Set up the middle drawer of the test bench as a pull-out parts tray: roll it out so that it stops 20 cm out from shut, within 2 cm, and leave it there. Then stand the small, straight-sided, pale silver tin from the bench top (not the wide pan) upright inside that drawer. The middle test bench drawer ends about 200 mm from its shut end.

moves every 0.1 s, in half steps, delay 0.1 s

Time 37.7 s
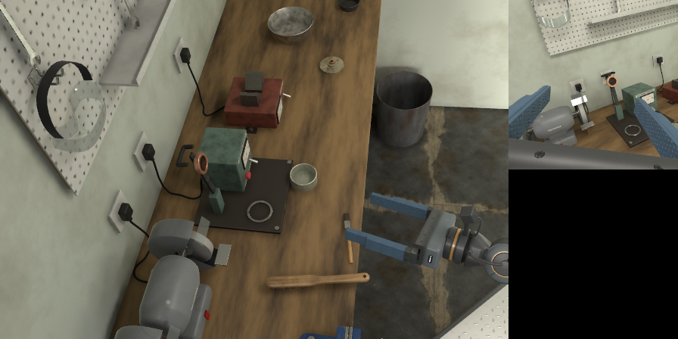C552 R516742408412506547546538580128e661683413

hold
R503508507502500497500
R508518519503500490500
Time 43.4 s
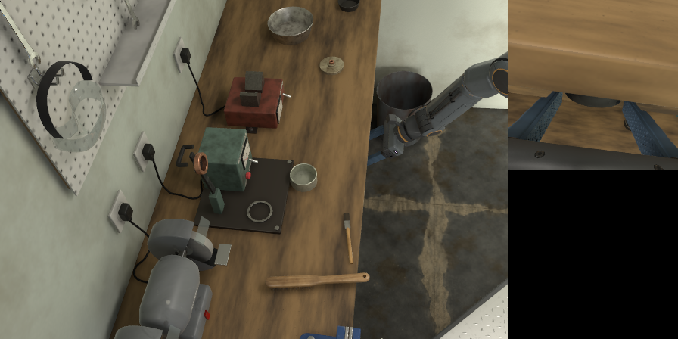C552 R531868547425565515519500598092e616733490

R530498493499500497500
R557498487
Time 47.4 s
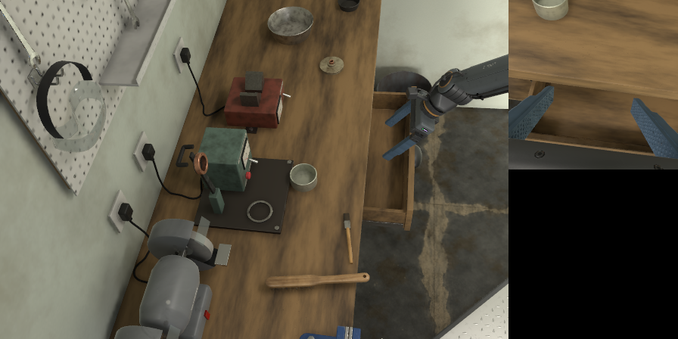C552 R542819516444582511519500598115e636693448

R404488458499500497500
R404486458499500497500
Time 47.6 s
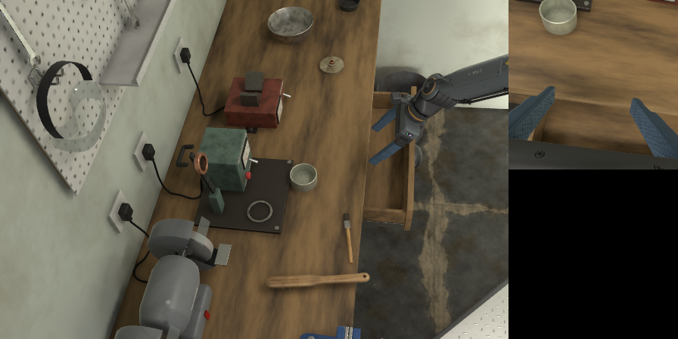C552 R532818512445583511519500598115e632694447

R404488458499500497500
R404488458498500499500
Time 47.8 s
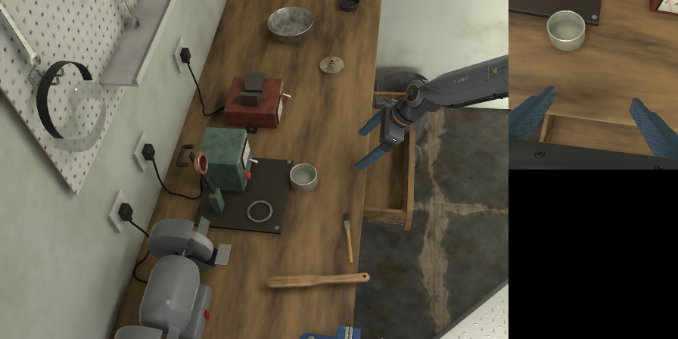C552 R524817508446583511519499598115e627696447

R404488458498500499500
R409488461499500497500
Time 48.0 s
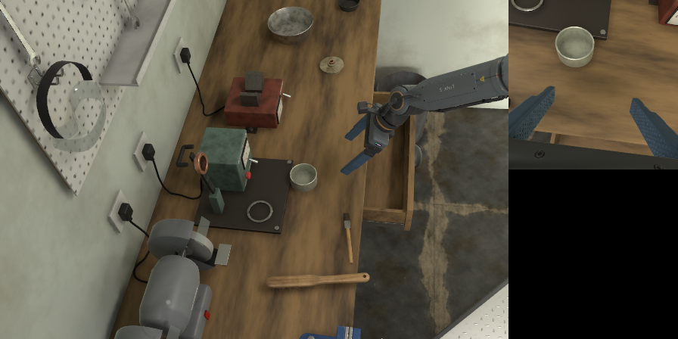C552 R514816504446584511519500598115e622698446

R418488465499500497500
R437492473
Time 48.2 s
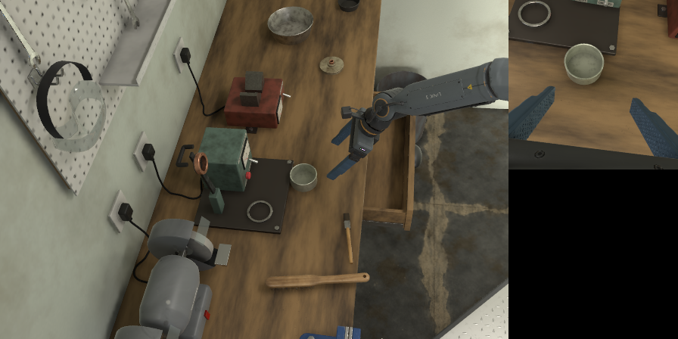C552 R502815499448585511519500598115e617700445

R459494482
R479498492500500500500
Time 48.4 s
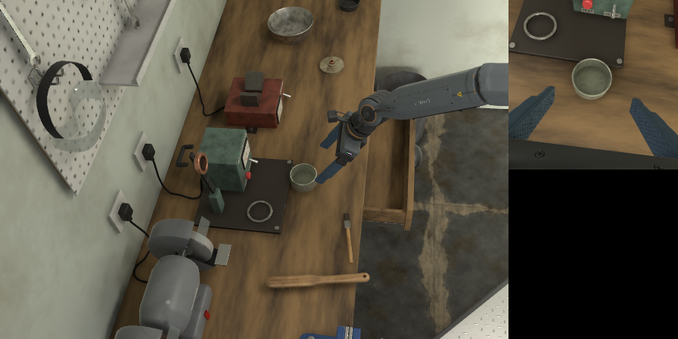C552 R498814497448585510519500598115e614702445

hold
hold
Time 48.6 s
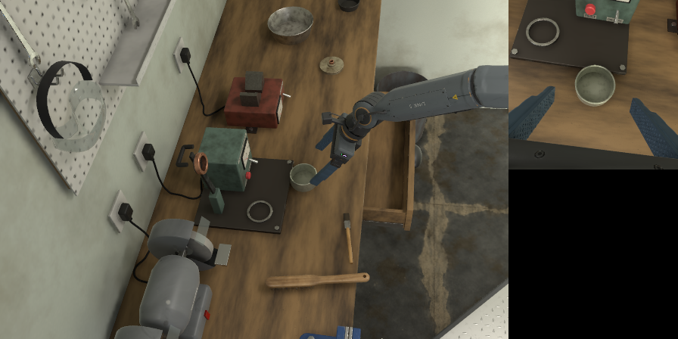C552 R496814497448585511519500598115e613702445

hold
R492514502
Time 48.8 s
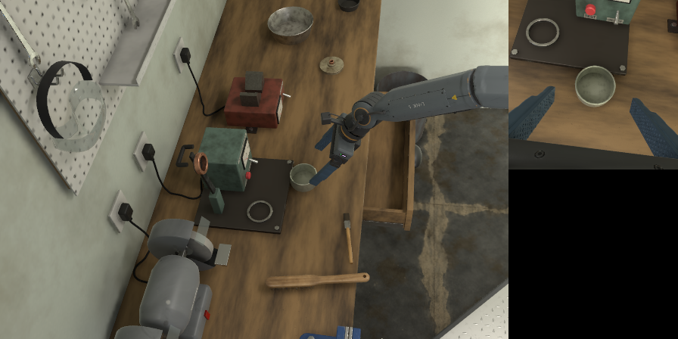C552 R496814497448585510519500598115e614702445

R481530505
R470548507
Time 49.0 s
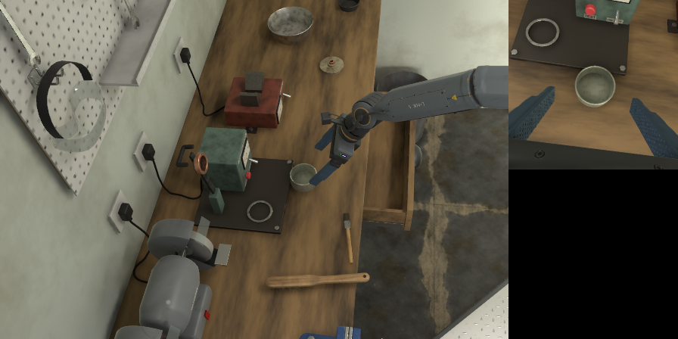C552 R495816497448585510519500598115e611704446

R466552510
R467554508
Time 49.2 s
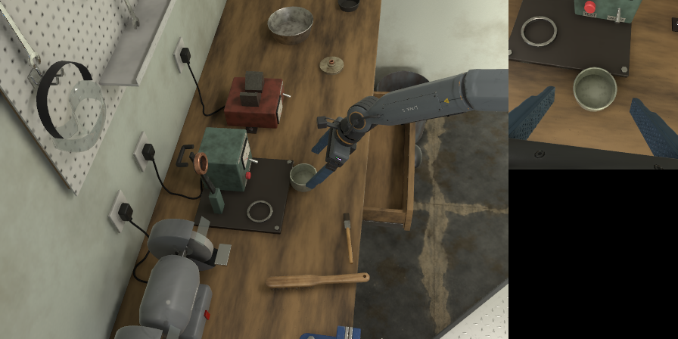C552 R492821498448585510519500598115e607708448

R473546507500500500460
R478534505500500500460
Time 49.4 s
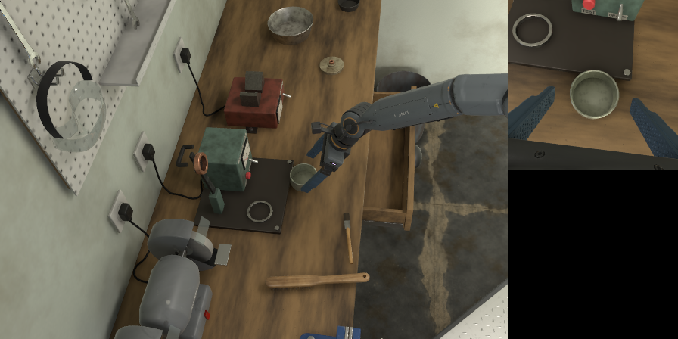C552 R488827499448585510519500598115e603712450

R484528504499500502460
R490514501
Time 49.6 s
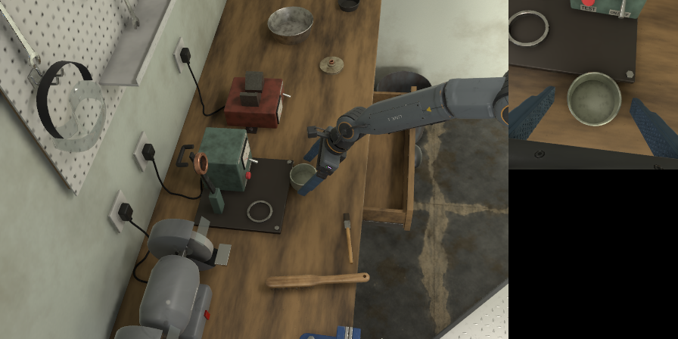C552 R486831500448585510519500598107e601714451

R497504501500500500460
R500498500500500500477
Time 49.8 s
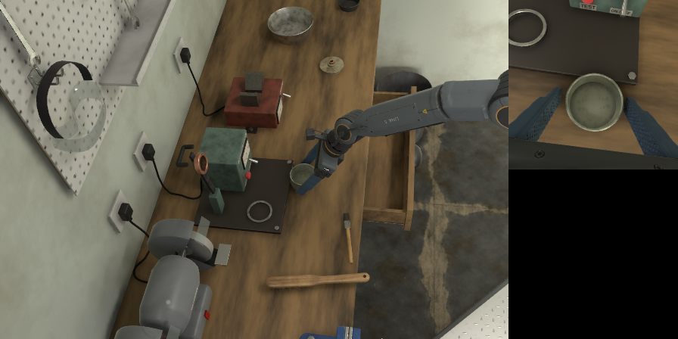C552 R485832500448585510519500598079e600714451

hold
hold
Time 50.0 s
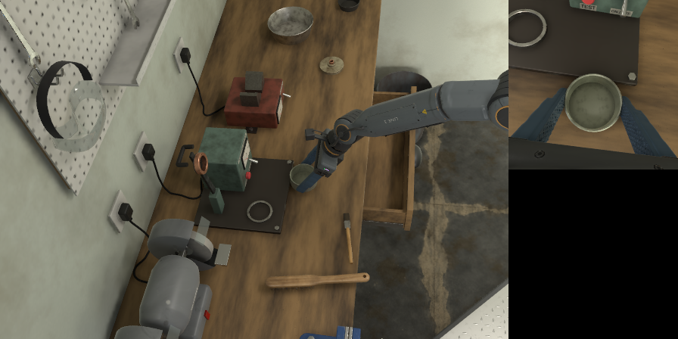C552 R485832500448585510519501598079e600714451

hold
R506484501
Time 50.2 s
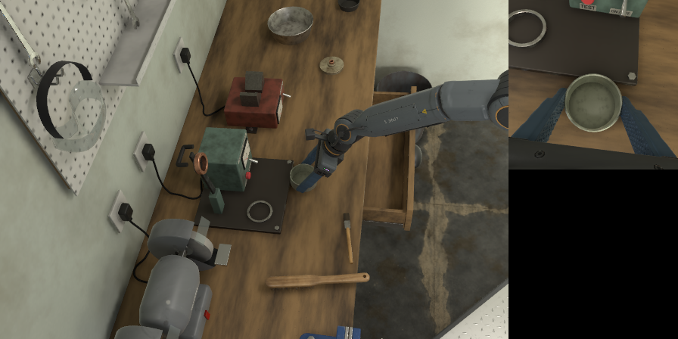C552 R485832500448585510519501598079e600714451

R514464504
R531444507
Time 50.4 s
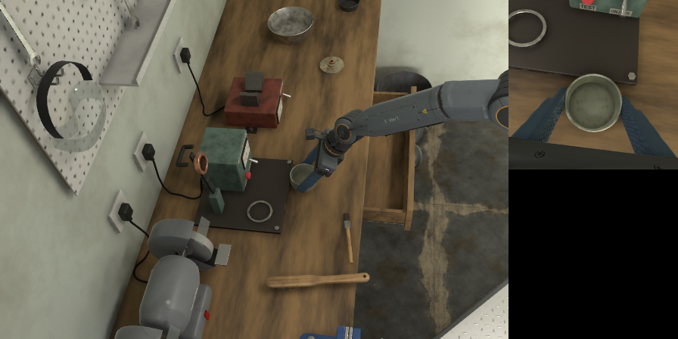C552 R487828500448585510519500598079e602712450

R548438510
R573452514
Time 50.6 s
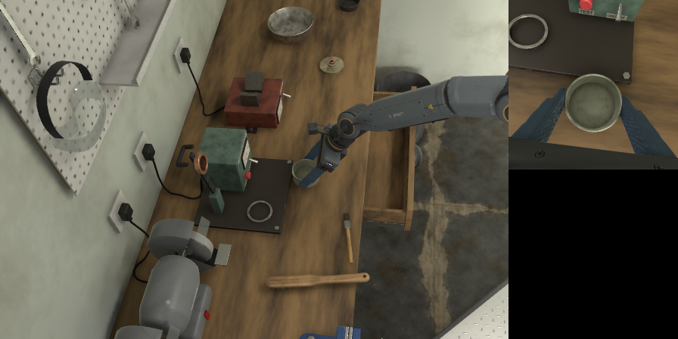C552 R490823501448585510519500598079e608708449

R592476518
R603492523
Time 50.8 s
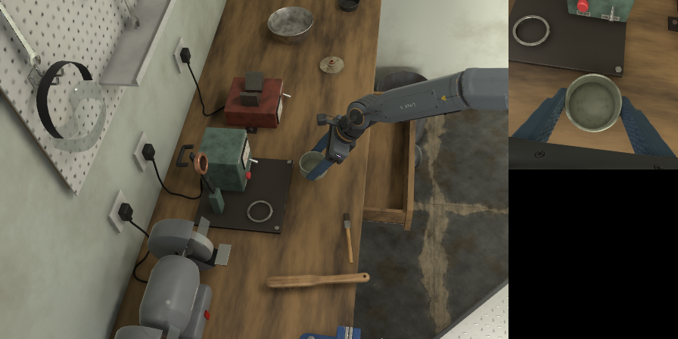C552 R498819502448585510519500598079e614703448

R606498522
R606502522
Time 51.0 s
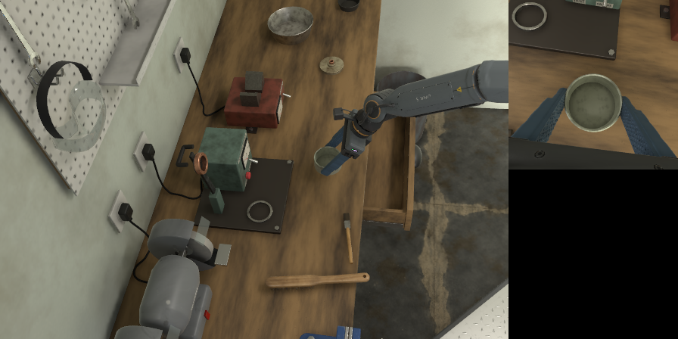C552 R512818505448585510519500598079e621699448

R607500520
R607506520
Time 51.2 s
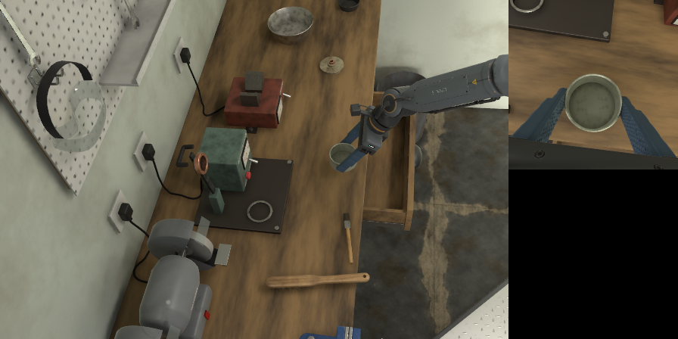C552 R521818507448585510519500598079e627696447

R604514521
R595526520
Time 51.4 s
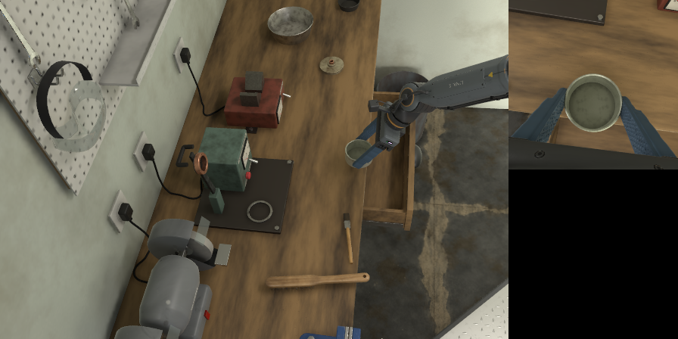C552 R533819509448585510519500598079e633694446

R583534517
R560534513
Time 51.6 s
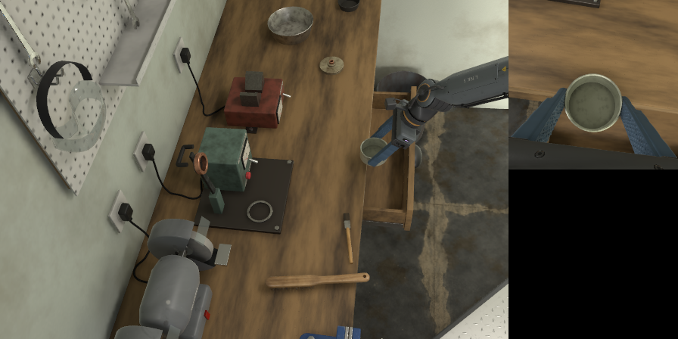C552 R543822511448585510519501598079e636693447

R540526508
R520514502
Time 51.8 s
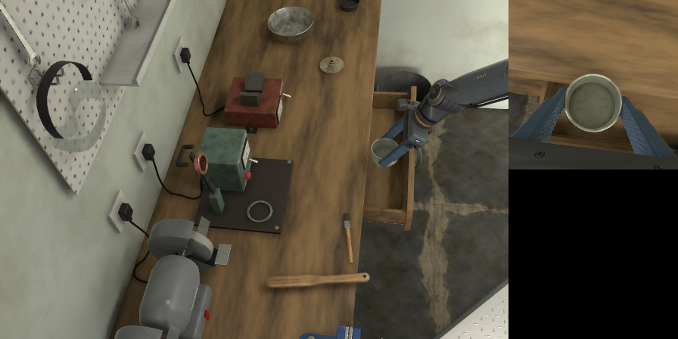C552 R548826512448585510519501598079e637693448

hold
hold
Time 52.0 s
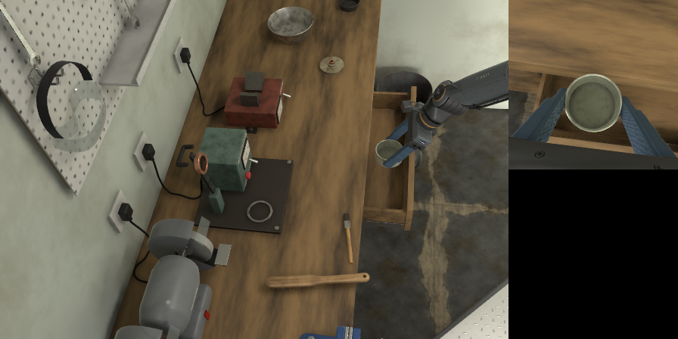C552 R550827512448585510519500598079e637693448

R500500500
R500504500
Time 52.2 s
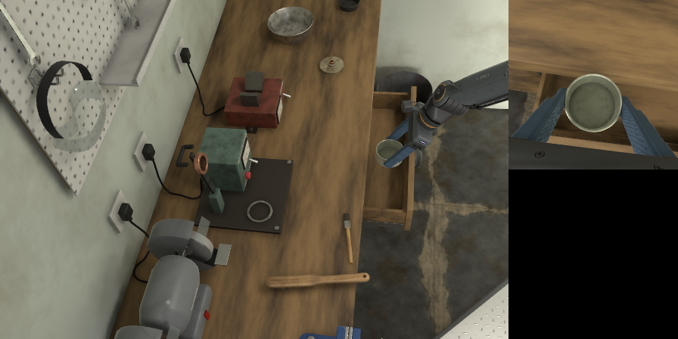C552 R550827512448585510519500598079e637693448

R499518502
R497534501
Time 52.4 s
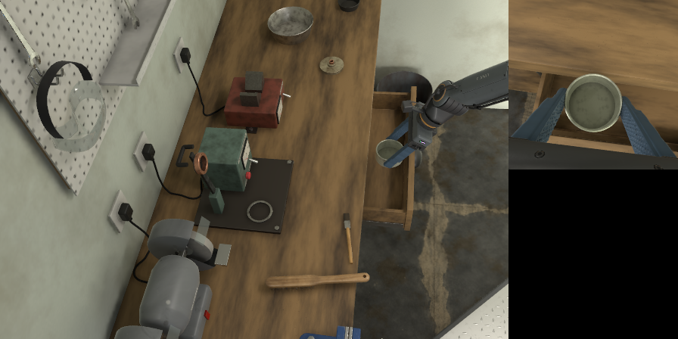C552 R550827512448585510519500598079e636693449

R497560501502500501500
R496582500
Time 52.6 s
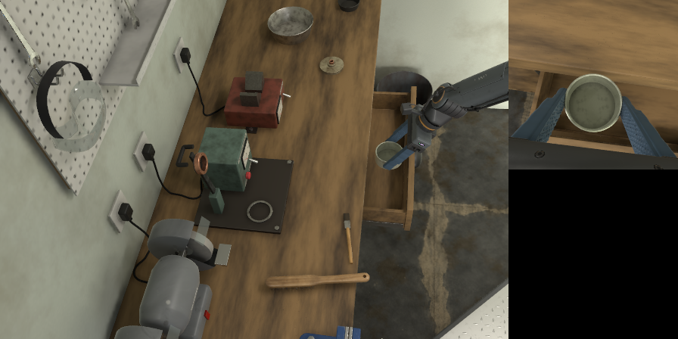C552 R550832512448585510519500598079e633696452

R495596501
R492598502
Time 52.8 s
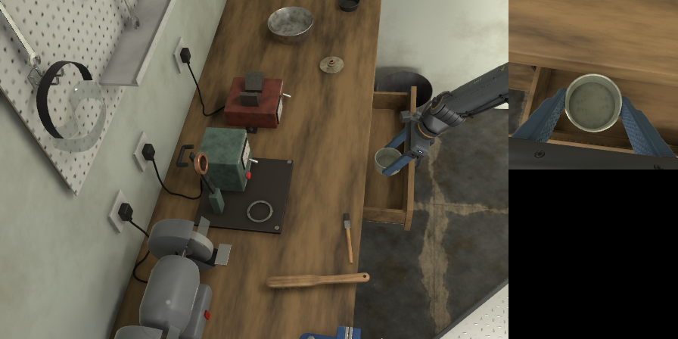C552 R549842512448585510519500598079e628700458

R481592505
R465578507
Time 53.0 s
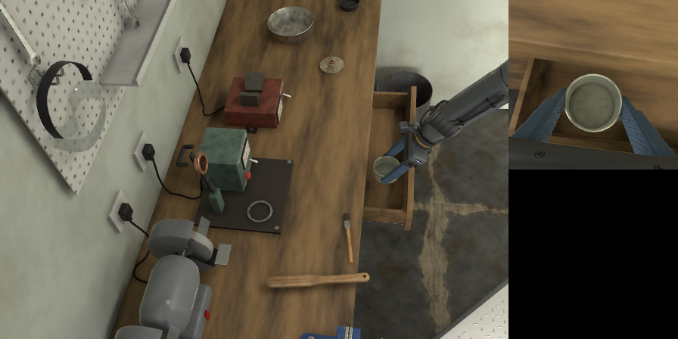C552 R547855513448585510519500598079e622706463

R453562509
R445548509
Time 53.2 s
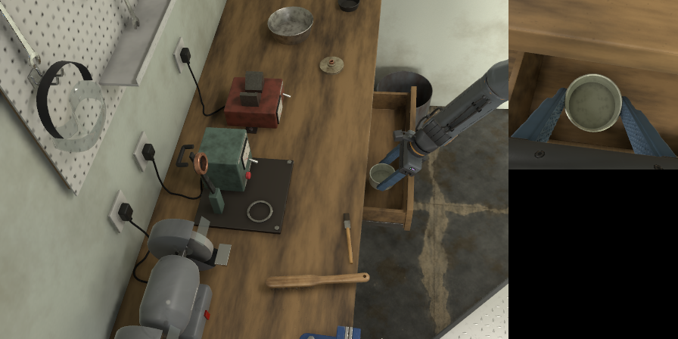C552 R542862513448585510519500598079e617711467

R455542508
R471538506
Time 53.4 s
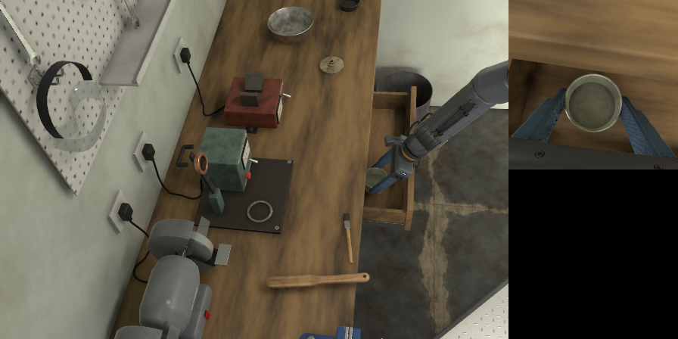C552 R538866514448585510519500598079e612716469

R486528503
R496524502
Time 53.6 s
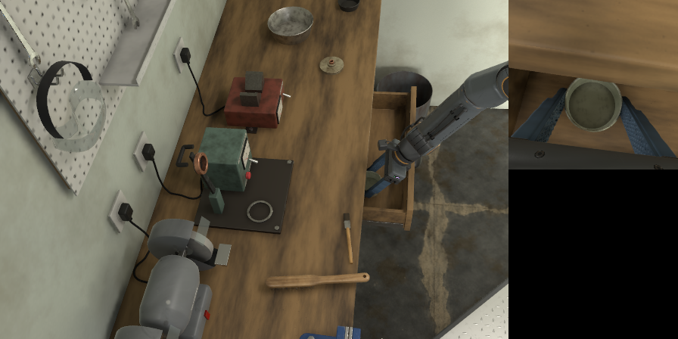C552 R536870515448585510519500598079e610719471

R500512500
R500504500
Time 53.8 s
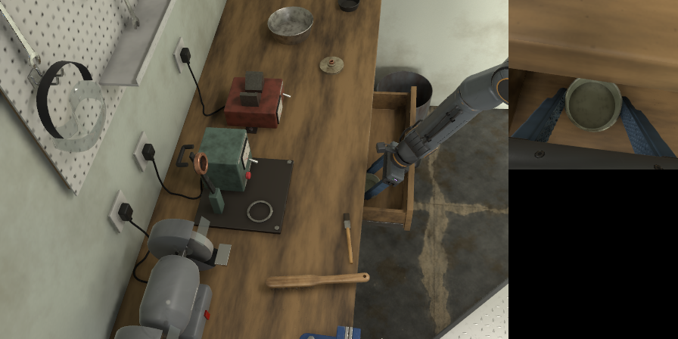C552 R535872515448585510519500598079e609720471

hold
hold
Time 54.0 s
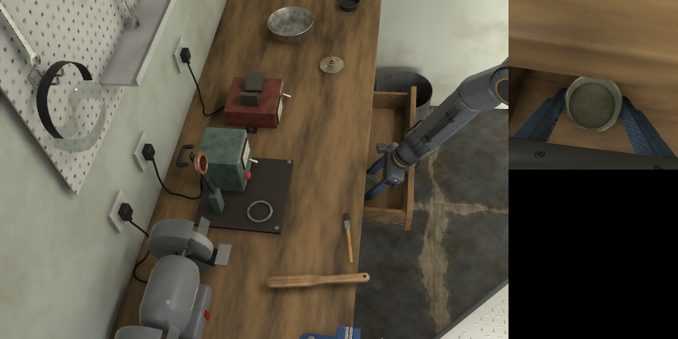C552 R535872515448585510519500598079e609720471

R500502500500500500529
hold
hold
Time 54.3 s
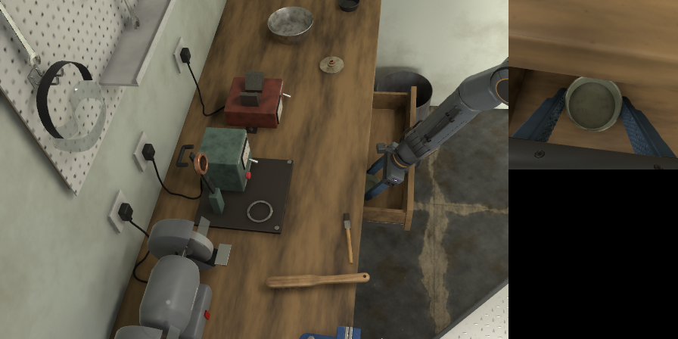C552 R535872515448585510519500598079e609720471

hold
hold
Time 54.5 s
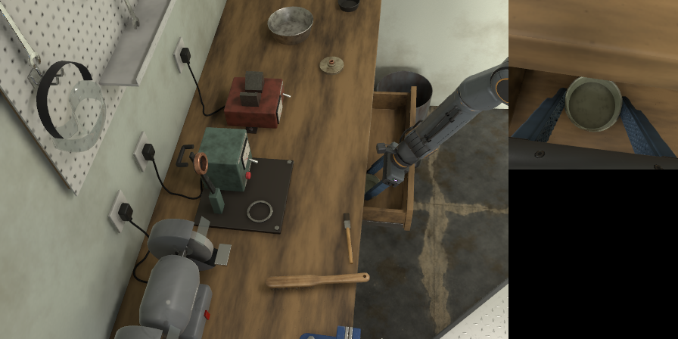C552 R535872515448585510519500598089e609720471

hold
hold
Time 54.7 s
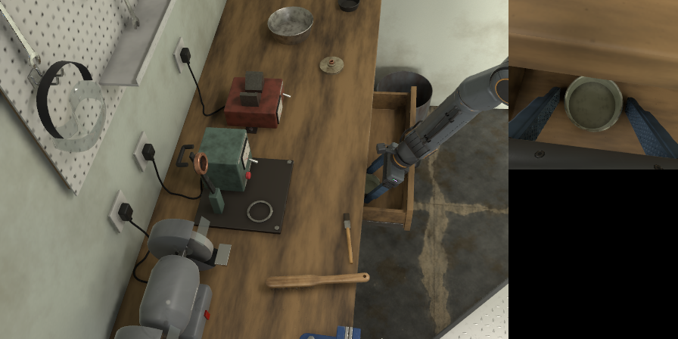C552 R535872515448585510519500598108e609720471

hold
R504490500
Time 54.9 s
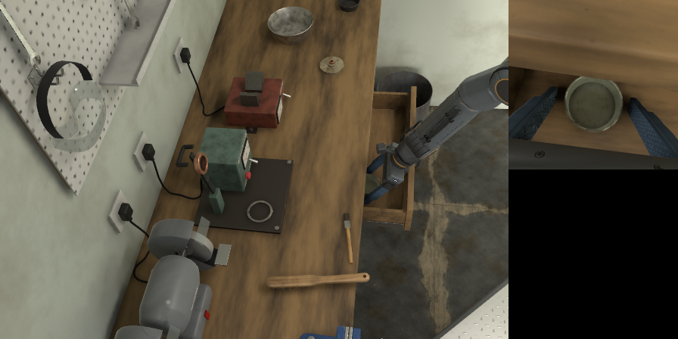C552 R535872515448585510519500598108e609720471

R511474497
R521452496
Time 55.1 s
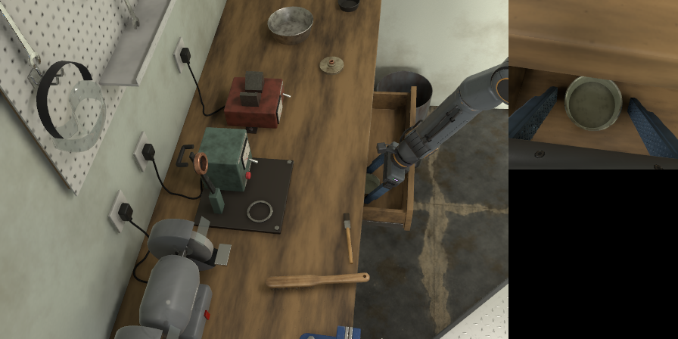C552 R536870515448585510519500598108e611718471

R534430495
R545414492
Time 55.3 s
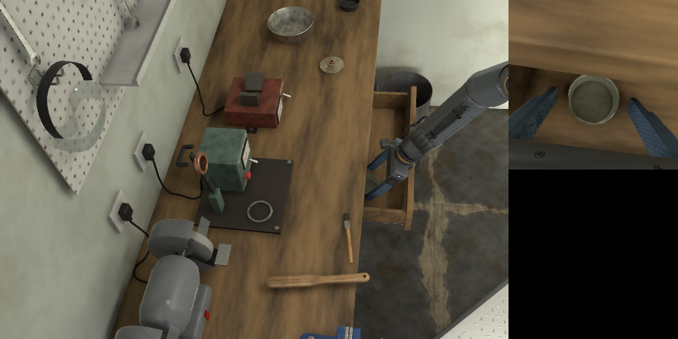C552 R540862514448585510519500598108e615712468

R549408488499500502500
R551404489500500504500
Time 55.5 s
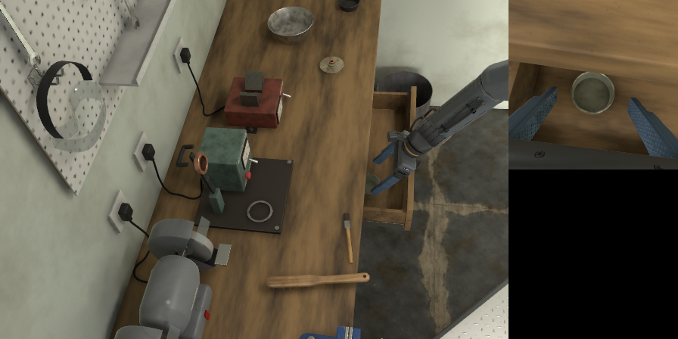C552 R546850513447584511520500598108e623705462

R549404492502500508500
R547402491503500511500
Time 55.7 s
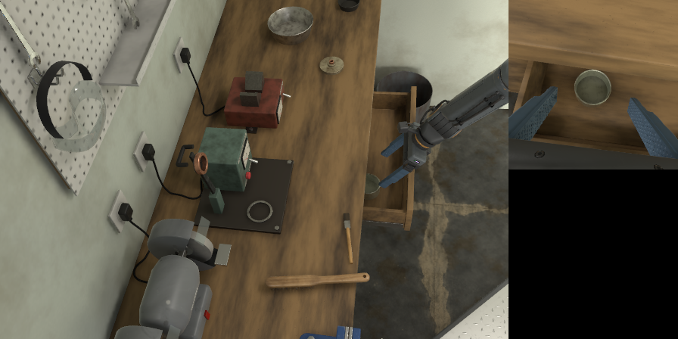C552 R550842512445582511520500598108e631698457

R542410493502500513500
R534424495502500513500
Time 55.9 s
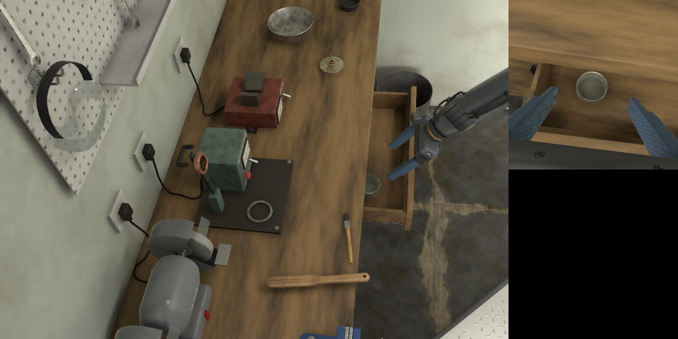C552 R556830511440579512520500598108e638693451

R524444496501500510500
R514468497
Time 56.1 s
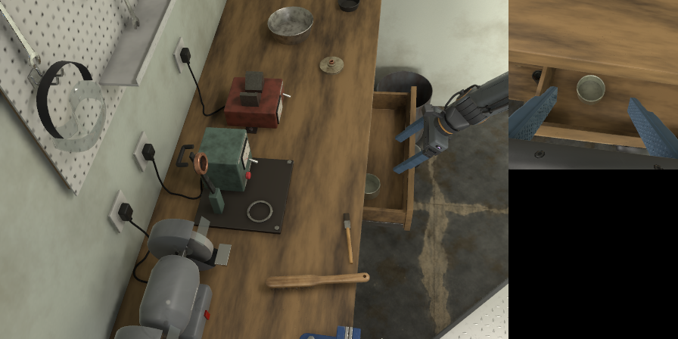C552 R558825510438577513520500598108e643691447

hold
R500498500
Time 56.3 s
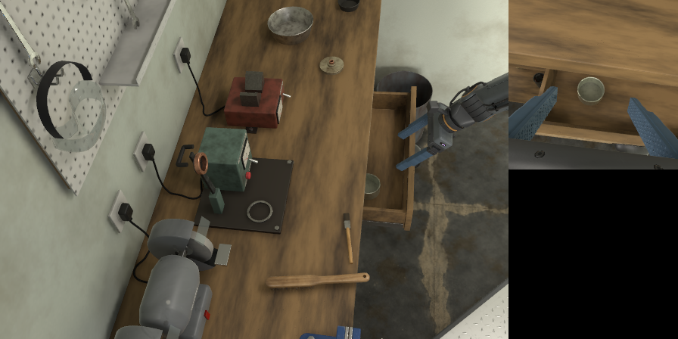C552 R559824510437577513520500598108e644690445

hold
hold
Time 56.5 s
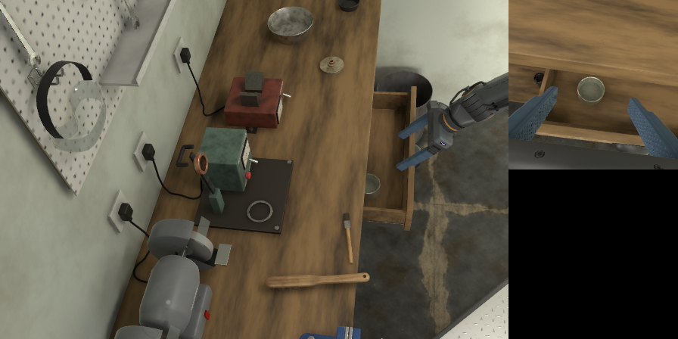C552 R559824510437577513520500598108e644690445

hold
hold
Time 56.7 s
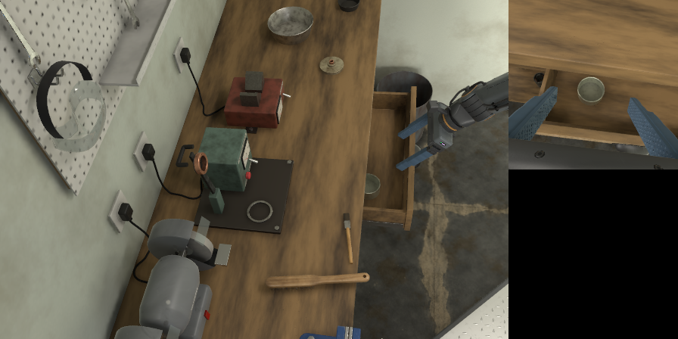C552 R559824510437577513520500598108e644690445

hold
hold
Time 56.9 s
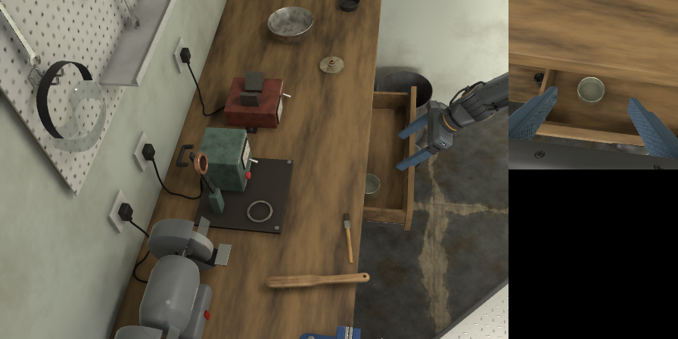C552 R559824510437577513520500598108e644690445

hold
hold
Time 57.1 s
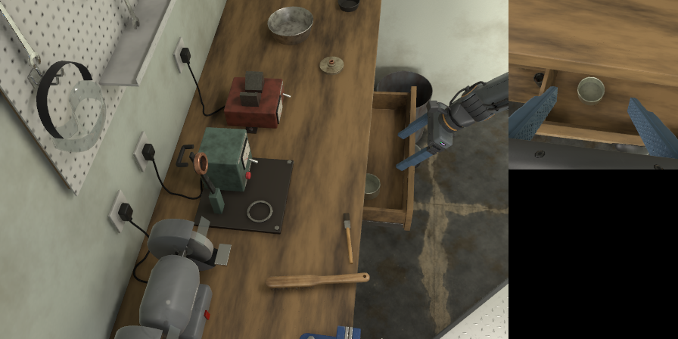C552 R559824510437577513520500598108e644690445

hold
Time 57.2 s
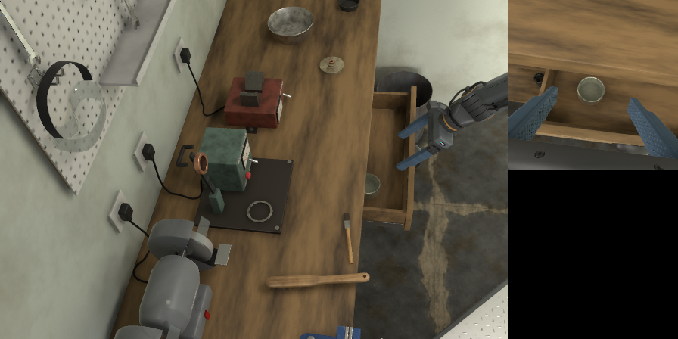C552 R559824510437577513520500598108e644690445

hold
hold
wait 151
done
